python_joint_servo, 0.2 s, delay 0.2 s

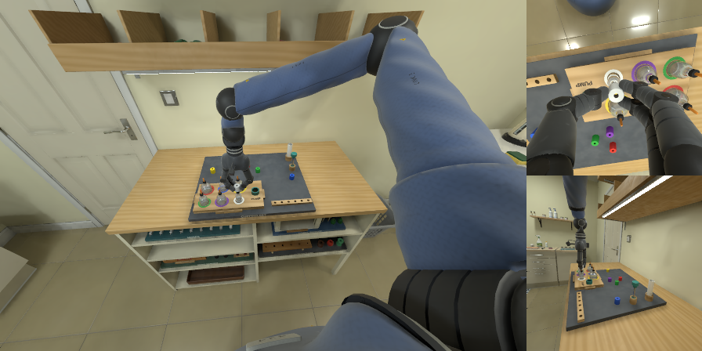R joints 112 33 -115 116 -68 10 109, 686 -116 134, 2 4 -100, 46 88 4, 13, tips 0 -19 176, 15 17 178, -15 17 178. Torso joints 712. Base. Head -20 41. Camera 136 -34 675, 70 -26 -66, -34 -94 0
arm.servo_j([1.956, 0.570, -2.014, 2.023, -1.187, 0.174, 1.904])
arm.gripper.move(0.013)
arm.move_thumb(0.000, -0.019, 0.176)
arm.move_index(0.015, 0.017, 0.178)
arm.move_middle(-0.015, 0.017, 0.178)
torso.move(0.712)
base.move(0.000, 0.000, 0.000)
head.move(-0.352, 0.718)

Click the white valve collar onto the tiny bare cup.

arm.servo_j([1.943, 0.572, -2.018, 2.024, -1.182, 0.159, 1.902])
arm.gripper.move(0.000)
arm.move_thumb(0.000, 0.008, 0.163)
arm.move_index(0.015, -0.005, 0.168)
arm.move_middle(-0.015, -0.003, 0.169)
